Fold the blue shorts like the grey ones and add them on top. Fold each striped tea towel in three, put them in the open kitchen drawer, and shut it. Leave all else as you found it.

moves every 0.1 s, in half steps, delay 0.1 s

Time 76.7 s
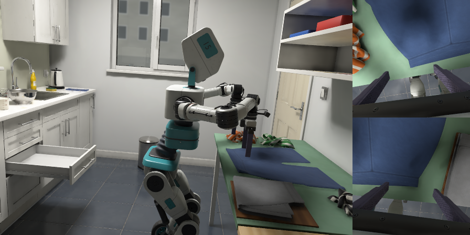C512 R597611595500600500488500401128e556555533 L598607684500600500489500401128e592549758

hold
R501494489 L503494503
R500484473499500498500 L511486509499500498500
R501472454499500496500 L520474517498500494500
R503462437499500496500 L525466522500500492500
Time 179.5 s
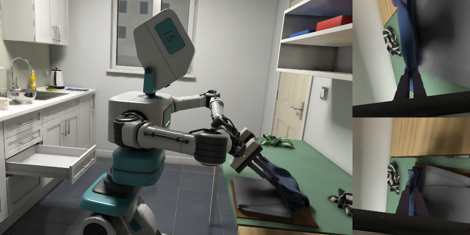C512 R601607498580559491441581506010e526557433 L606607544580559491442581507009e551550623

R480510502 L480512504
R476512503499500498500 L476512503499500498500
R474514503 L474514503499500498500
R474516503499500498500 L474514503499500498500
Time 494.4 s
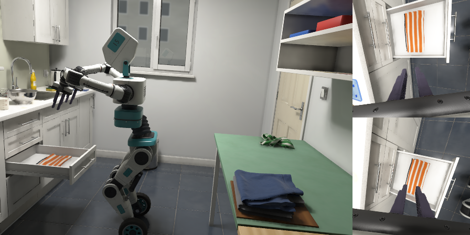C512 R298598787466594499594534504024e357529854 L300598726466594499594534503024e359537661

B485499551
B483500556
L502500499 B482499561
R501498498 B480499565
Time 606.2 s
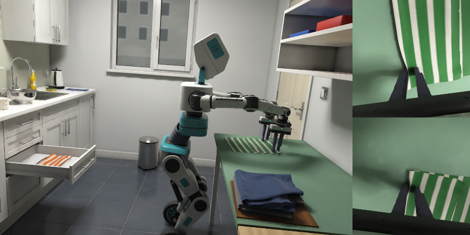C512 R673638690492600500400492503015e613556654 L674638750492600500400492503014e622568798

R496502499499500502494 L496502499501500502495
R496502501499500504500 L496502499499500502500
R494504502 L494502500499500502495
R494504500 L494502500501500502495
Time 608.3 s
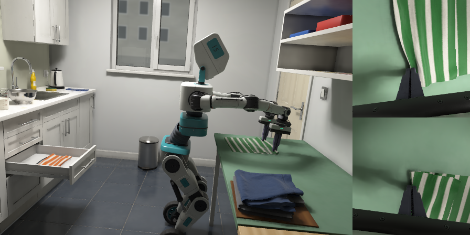C512 R671637690490599500401490503003e613556654 L673637750489599500401489503002e622568798

hold
R498496501499500498500 L498494501499500498500
R496490501499500496500 L498488501500500494500
R496482501500500494500e495478483 L497480503500500492500
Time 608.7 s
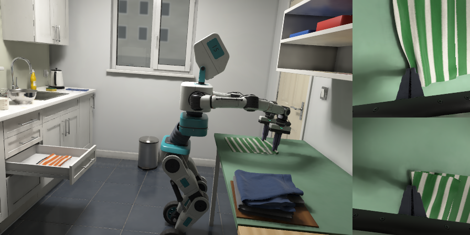C512 R671636690491600500400491503002e613555652 L673636750491600500400491502002e622568800

R496478501500500492500e492472479 L494476502500500492500
R497474503500500492500e490472480 L495474504500500492500
R497474503500500492500 L495474504500500492500
R497474503500500492500 L497474503500500492500
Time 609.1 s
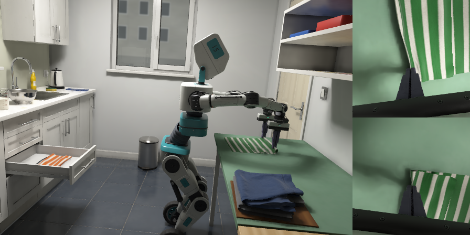C512 R670631690498600500400498503002e611549648 L671630751498600500400498503002e621566806

R494474502500500492500 L496476501500500492500
R494480502500500494500 L494480502
R499484502501500496500 L497486503499500496500
R499492502501500498500 L498492501
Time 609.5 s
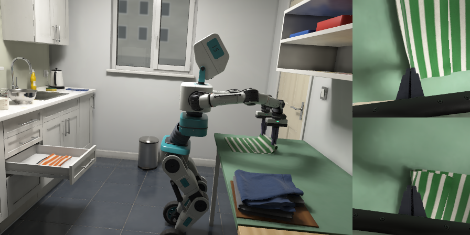C512 R669626691503600500400503503002e609545645 L671626752503600500400503503002e620564809

hold
hold
hold
hold
hold
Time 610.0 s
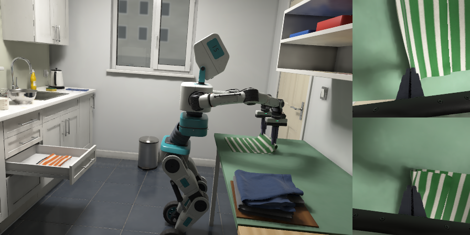C512 R669626691503600500400503503002e609545644 L671626751503600499400503503002e620564809

R498486499499500496500 L498486501501500496500
R494470500500500492500 L494470500500500492500
R490454501499500488500 L490454501501500489500
R486444502500502485500 L488444501501502487500e492466523
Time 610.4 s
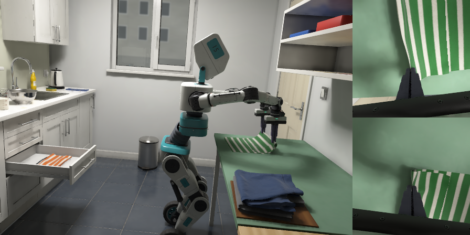C512 R668620691509600500400509503002e607541641 L669620751508600500400508503002e620561812

R485440500500502485500 L488440501500502485500
R485438500501500487500e475458478 L488440501500500485500
R485438500499500488500 L487438499498500486500
R485440500498502486500 L487440499498500486500
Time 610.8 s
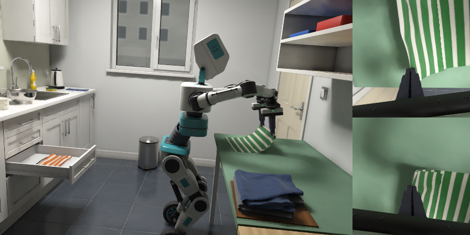C512 R664606691519598499402519503002e601532636 L667606752520598499402520503002e618554817

R484442501498502486500 L486442502501502487500
R482440501501500487500 L484440501501502487500
R478440502501500487500 L480440502499500488500
R478442502499502488500 L480442502499500488500
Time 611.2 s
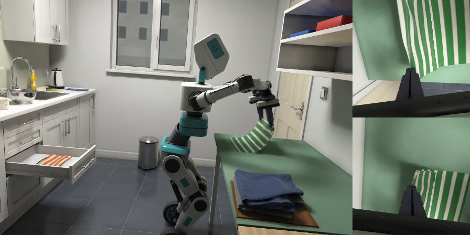C512 R660593691530595499405530504002e595525632 L663593752530596498405530504002e616548820

R478442502499502490500 L480442502501502489500
R480442502499500490500 L480442502501502489500
R479442500499500488500e470470490 L480442502499500488500
R478440502499502488500e469468492 L480442502499500488500
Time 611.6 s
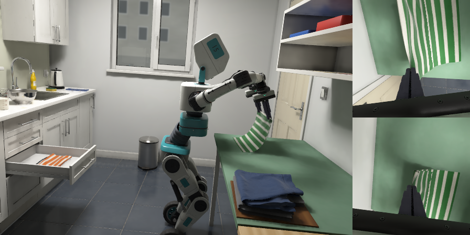C512 R656581691538592498408538504002e589519630 L658581752538592498408538505002e614543822

R476440503499502490500e471472494 L480442502499502490500e485462506
R475444501499500490500e471476494 L478442502502502491500e479450508
R475444501499500490500 L478442502499500490500e479454506
R474442503499502490500 L475442501499500490500e477454507
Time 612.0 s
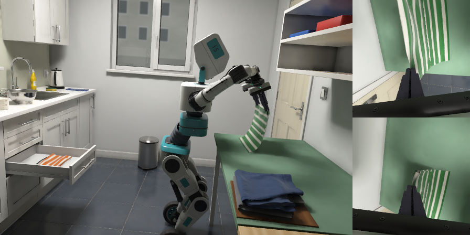C512 R650568692546589497411546505002e583513628 L654568753546589497411546505002e610534824

R474442503500502492500 L476444503500502492500e473452508
R475444501500502492500 L478444502500502492500e476460505
R480454502500500492500 L482454501500500492500e484474503
R486466502500500494500 L487466499500500494500
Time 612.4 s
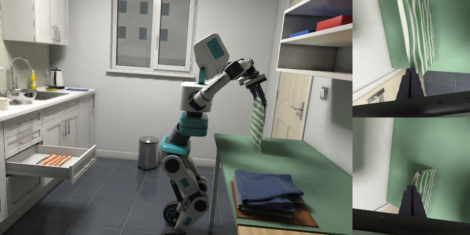C512 R645556692552586497415552506002e577509628 L649556753552586497415552506002e605525825

R494482500 L494482500
R498494501 L498494501
hold
hold
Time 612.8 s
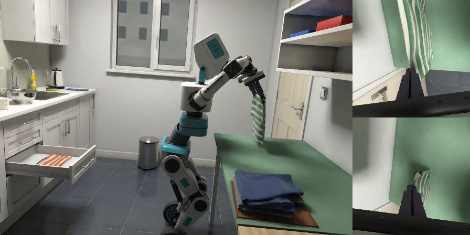C512 R644554692552585497415553506002e576508628 L648554753552585497415553506002e604524825

R500500500499500498500
hold
hold
hold
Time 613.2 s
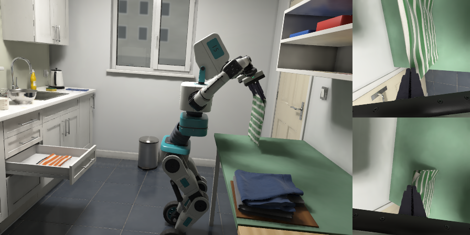C512 R644554692553585497416553506002e576508627 L648554753552585497415553506002e604524825

hold
hold
hold
hold
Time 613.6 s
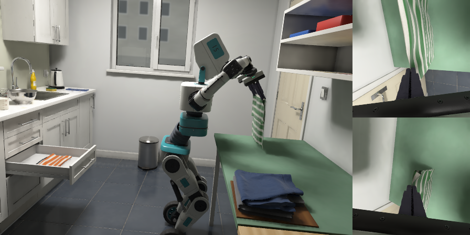C512 R644554692553585497416553506002e576508627 L648554753552585497415553506002e604524825

hold
B499500497
B497500491
B494500483
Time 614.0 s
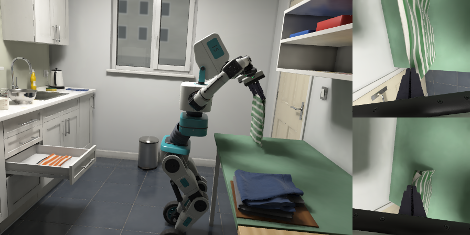C512 R643554691553585496416553507002e575508627 L648554752552585496415552507002e605524824

L499498498499500498500 B492500476
R499500498 B491500470
B489500464
B487501458
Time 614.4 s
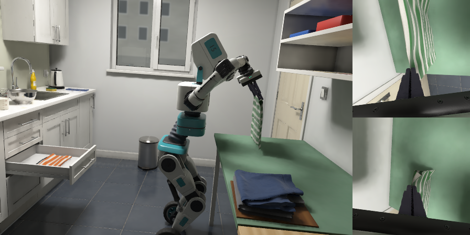C512 R635554681552585491416553514002e561508624 L645554741552585491416553514002e609524817

L498500499 B485501452
B484501446
R498500499 L499500498 B482501441
B480501437
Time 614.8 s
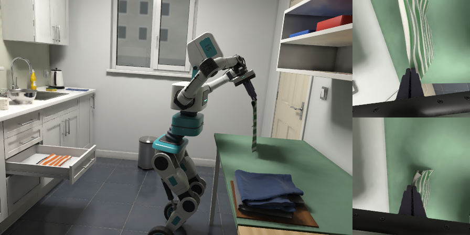C512 R619554666550585483420553527002e537508621 L639554723550585483420553527002e615524804

B479501433
B478501429
B477502425
B476502422
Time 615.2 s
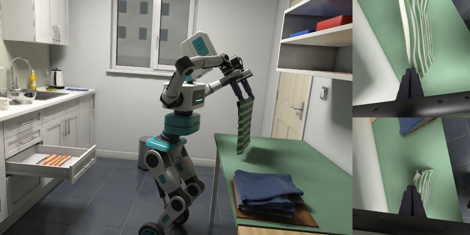C512 R593554650546585473428553544002e503508623 L625554702545585473427553544002e619524786

B475502419
L500500500 B475502418
R499500498501502502500 B475502417
L500500500 B474502416
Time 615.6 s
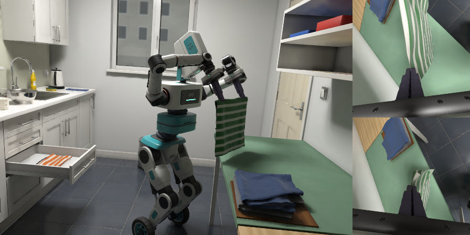C512 R561554638537585462441553561002e467508635 L604554681537585462441553560002e619524763

B474502416
R499498502 B474502417
R501498502498500501500 B475502417
B475502419
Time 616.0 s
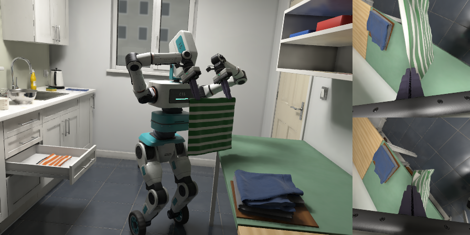C512 R525554635526585454458553574002e434508656 L578554665527585454458553573002e613524742

B476502421
B477502424
B478501427
B478501430
